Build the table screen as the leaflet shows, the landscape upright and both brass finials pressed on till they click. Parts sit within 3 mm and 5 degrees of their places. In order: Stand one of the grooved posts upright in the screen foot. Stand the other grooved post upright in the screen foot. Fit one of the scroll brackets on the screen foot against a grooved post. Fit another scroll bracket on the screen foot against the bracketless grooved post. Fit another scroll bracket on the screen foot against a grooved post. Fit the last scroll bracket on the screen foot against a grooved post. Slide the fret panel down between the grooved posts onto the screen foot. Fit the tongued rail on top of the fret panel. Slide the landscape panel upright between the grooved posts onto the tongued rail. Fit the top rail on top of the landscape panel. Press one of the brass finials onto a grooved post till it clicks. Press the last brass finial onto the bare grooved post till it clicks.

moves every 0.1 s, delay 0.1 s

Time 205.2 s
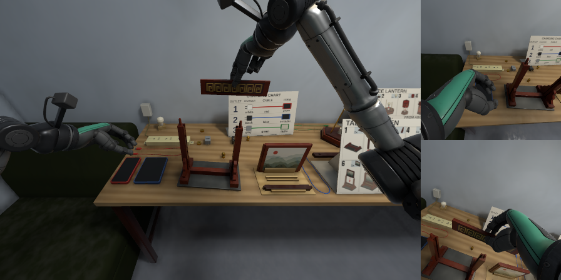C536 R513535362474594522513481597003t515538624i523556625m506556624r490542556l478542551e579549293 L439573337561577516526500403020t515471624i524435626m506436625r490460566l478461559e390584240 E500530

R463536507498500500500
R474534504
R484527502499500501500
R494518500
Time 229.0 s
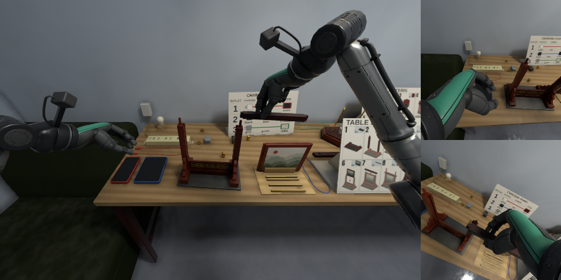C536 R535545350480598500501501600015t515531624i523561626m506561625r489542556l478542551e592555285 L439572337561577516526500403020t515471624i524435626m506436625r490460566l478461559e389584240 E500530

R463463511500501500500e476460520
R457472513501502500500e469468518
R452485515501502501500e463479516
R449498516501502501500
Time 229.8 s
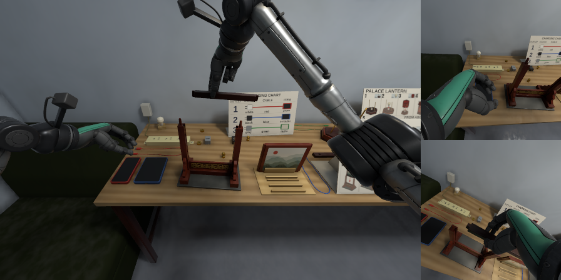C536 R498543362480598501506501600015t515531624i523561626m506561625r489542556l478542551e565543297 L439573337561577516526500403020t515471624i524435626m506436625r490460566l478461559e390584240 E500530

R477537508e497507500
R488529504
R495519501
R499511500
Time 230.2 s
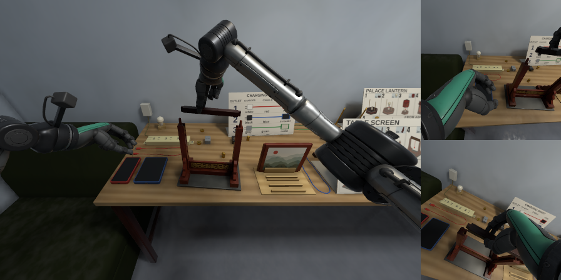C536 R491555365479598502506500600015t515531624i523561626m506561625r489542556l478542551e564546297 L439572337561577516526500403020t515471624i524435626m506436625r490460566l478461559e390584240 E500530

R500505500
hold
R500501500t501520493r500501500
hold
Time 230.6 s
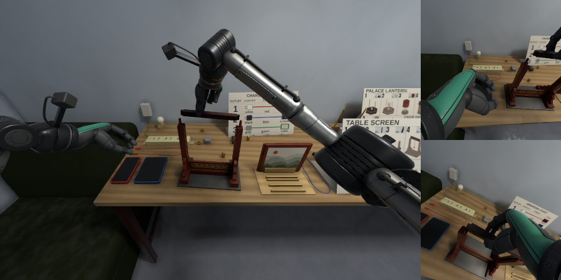C536 R491557365479598502506500600015t515531624i523561626m506561625r489543556l478542551e564547297 L439572337561577516526500403020t515471624i524435626m506436625r490460566l478461559e390584240 E500530

hold
hold
hold
R500503501499501497500
R499506502499502496500
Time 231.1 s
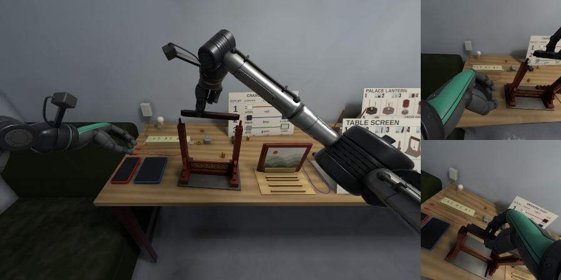C536 R491557365481598501507500600015t514531624i523561626m506561625r490543556l478542551e564547297 L439572337561577516526500403020t515471624i524435626m506436625r490460566l478461559e390584240 E500530

R499506501
R500505500500500501500
R501506499501500503500
R501507499501500504500
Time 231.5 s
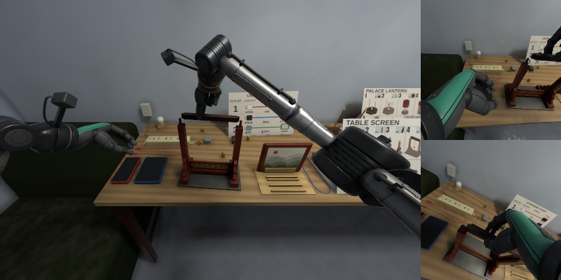C536 R491560365481598501508500600015t514531624i523561626m506561625r490543556l478542551e564548296 L439572337561577516526500403020t515471624i524435626m506436625r490460566l478461559e390584240 E500530

R500508500
R499508500
R499506499
R500504499
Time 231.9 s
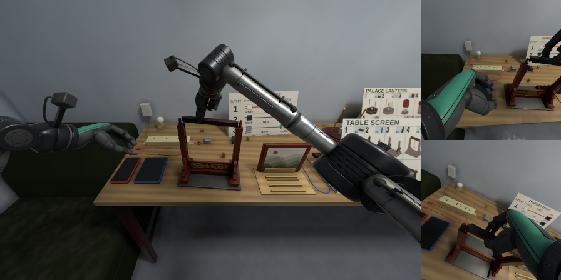C536 R490564365478598502508500600015t514531624i523561626m506561625r490543556l478542551e565551296 L439572337561577516526500403020t515471624i524435626m506436625r490460566l478461559e390584240 E500530

R501503500
R501503500
hold
hold
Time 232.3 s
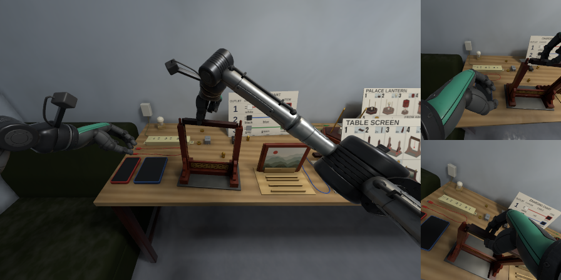C536 R491565365478598502508500600015t514531624i523561626m506561625r490543556l478542551e565552296 L439572337561577516526500403020t515471624i524435626m506436625r490460566l478461559e390584240 E500530

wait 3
R500501500
R501503501500501500500
R501504501
R500504500500500499500
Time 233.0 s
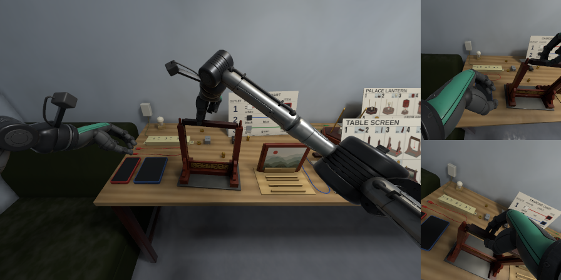C536 R491566365478598502509500600015t514531624i523561626m506561625r490543556l478542551e565552296 L439572337561577516526500403020t515471624i524435626m506436625r490460566l478461559e390584240 E500530

hold
R500502500500500499500
R500501500
hold
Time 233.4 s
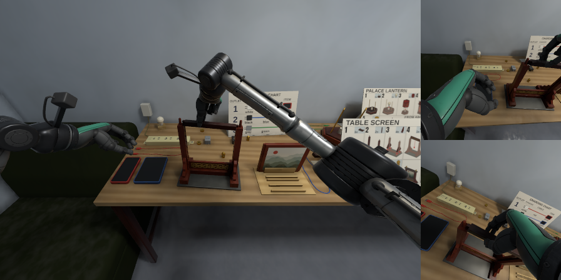C536 R491567366480598502509500600015t514531624i523561626m506561625r490543556l478542551e565552296 L439572337561577516526500403020t515471624i524435626m506436625r490460566l478461559e390584240 E500530

hold
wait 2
R499505499500500497500
R498512499500501495500
R499521499500501496500
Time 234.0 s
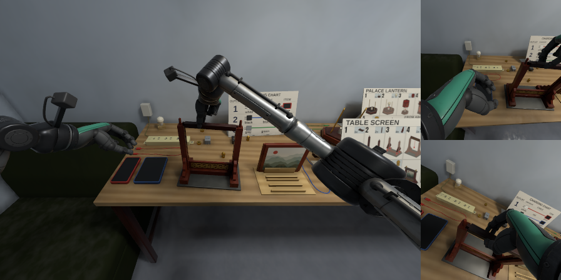C536 R490570365483599502509499600015t514531624i523561626m506561625r490543556l478542551e564553296 L439572337561577516526500403020t515471624i524435626m506436625r490460566l478461559e390584240 E500530

R500530500
R500539500e506516495
R500544500e506517494
R500546500e505520493
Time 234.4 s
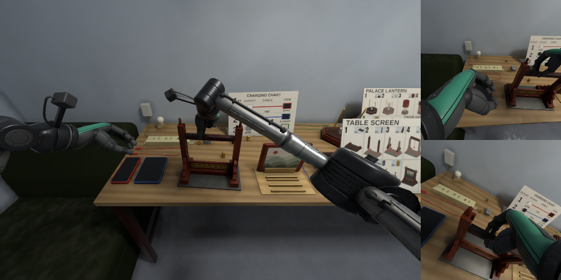C536 R490588365485599502509499600015t514531624i523561626m506561625r490543556l478542551e566559294 L439572337561577516526500403020t515471624i524435626m506436625r490460566l478461559e390584240 E500530

R501546500e503521493
R501543500e502518493
R500538500e501515494
R500529500
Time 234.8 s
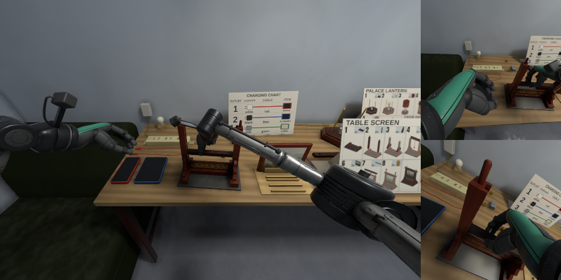C536 R490604365485599502509499600015t514531624i523561626m506561625r490543556l478542551e566567291 L439572337561577516526500403020t515471624i524435626m506436625r490460566l478461559e390584240 E500530

R500520499t503520493i499489496
R500510500
R500505500
R500502500
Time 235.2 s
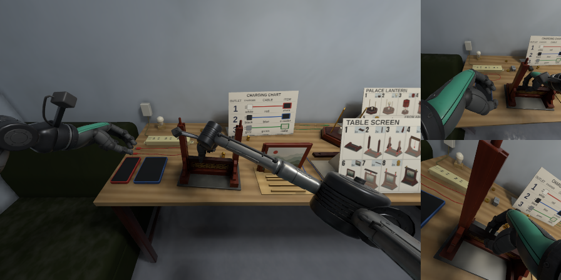C536 R490610365485599502509499600015t515531624i524560625m506561625r490543556l478542551e566569290 L439572337561577516526500403020t515471624i524435626m506436625r490460566l478461559e390584240 E500530

hold
hold
R500500500
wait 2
Rt501510497i499495498m500495498
R500499500t500500501i500499500m500499500
R500498499t500499500i500501500m500501500
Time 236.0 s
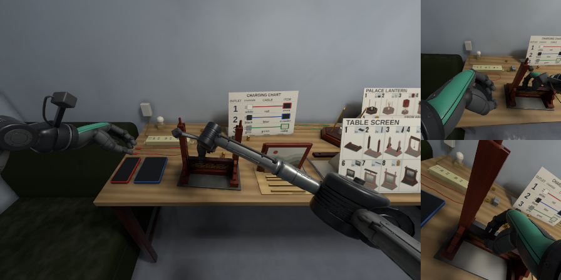C536 R490610365485599502509499600016t515530625i524561625m506561625r490543556l478542551e566569290 L439572337561577516526500403020t515471624i524435626m506436625r490460566l478461559e390584240 E500530

R500495499t500499500i500502500m500502500
R500488498t500499499i500503500m500503500
R500480494t500498500i500503500m500503500
R498475478t500492500i500509500m500508500r500498503l500499503
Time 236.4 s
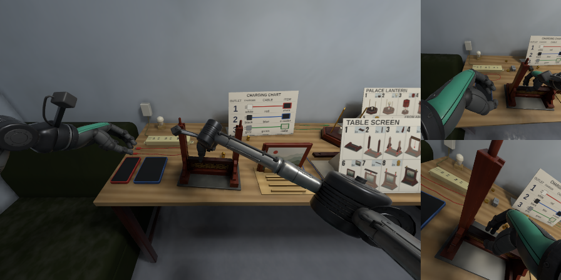C536 R490606364485599502509499600021t514528624i524564626m506564625r490543556l478542551e567568290 L439572337561577516526500403020t515471624i524435626m506436625r490460566l478461559e390584240 E500530

R498473461t501490500i500512500m500511500r500497504e515497498
R502475451r500498507l501498506e520498496
R508476450499499500500l501499503
R519476456r500499503
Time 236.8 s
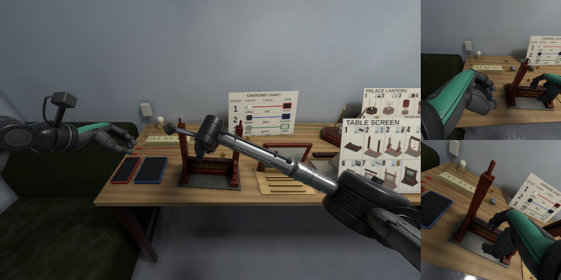C536 R491594346484599503509498600041t515519624i524575626m506575625r490540562l478539556e575568289 L439572337561577516526500403020t515471624i524435626m506436625r490460566l478461559e390584240 E500530

R530475462499499501500r500500502l500500502
R538475467498498502500r500500502
R542475471i499500500
R546476478499498501500r500500502l501500502e543489478
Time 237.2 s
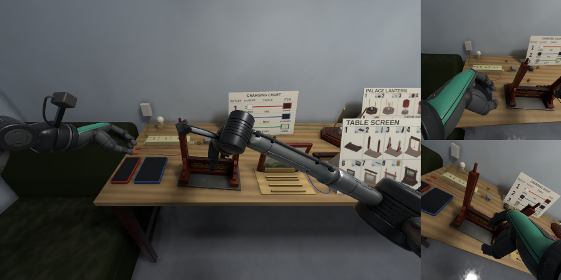C536 R508582330481598502507499600043t515518624i524576626m506575625r490540565l478539558e590567282 L439572337561577516526500403020t515471624i524435626m506436625r490460566l478461559e390584240 E500530

R549480484499498501500e546487472
R553484493499498502500e545487466
R555488501499498502500e543486462
R555492508499498502500
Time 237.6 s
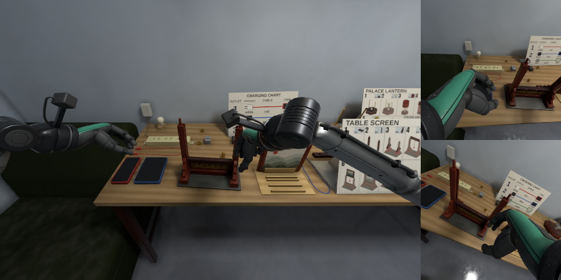C536 R528576328479598501505500600043t515518624i523576626m506575625r490540566l479539559e609561268 L439572337561577516526500403020t515471624i524435626m506436625r490460566l478461559e390584240 E500530

R554495515499498502500
R552498522
R549501526500499502500
R547504531500499502500
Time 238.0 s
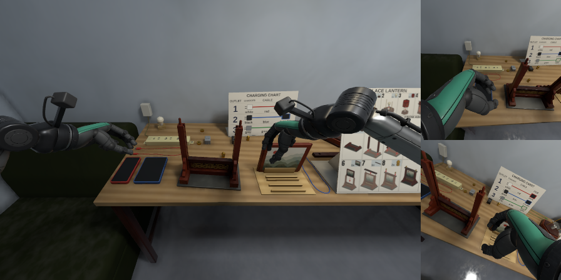C536 R553576338475597500502501600043t515518624i523576626m506575625r490540566l479539559e620556255 L439572337561577516526500403020t515471624i524435626m506436625r490460566l478461559e390584240 E500530

R544506535500499502500
R541507539500499502500
R538509541501499501500
R536511542501499501500
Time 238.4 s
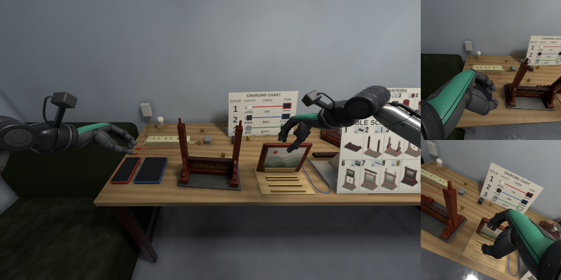C536 R568579353473596499500501600043t515518624i523576626m506575625r490540566l479539559e619557256 L439572337561577516526500403020t515471624i524435626m506436625r490460566l478461559e390584240 E500530

R533511541
R526510534
R518507526501500500500
R511504516
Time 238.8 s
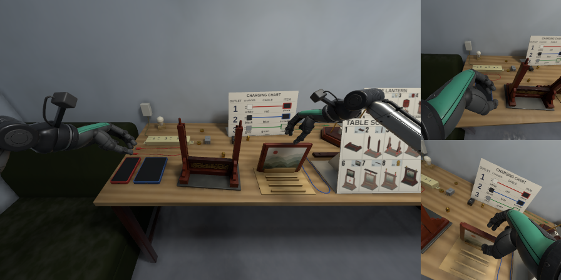C536 R579584367471596498499502600043t515518624i523576626m506575625r490540566l479539559e614559264 L439572337561577516526500403020t515471624i524435626m506436625r490460566l478461559e389584240 E500530

R506501508501500500500
R502501503
hold
R500500501
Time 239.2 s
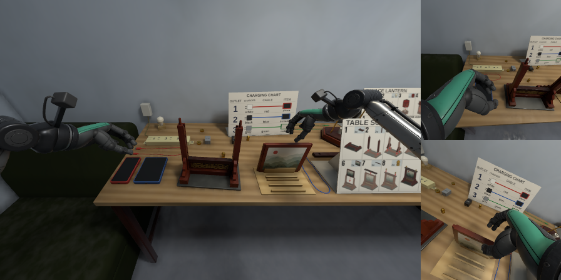C536 R581584370471596499499501600043t515518624i523576626m506575625r490540566l479539559e612559265 L439572337561577516526500403020t515471624i524435626m506436625r490460566l478461559e390584240 E500530

hold
hold
hold
R499506499t500505500i500495500m500495500
R498514499
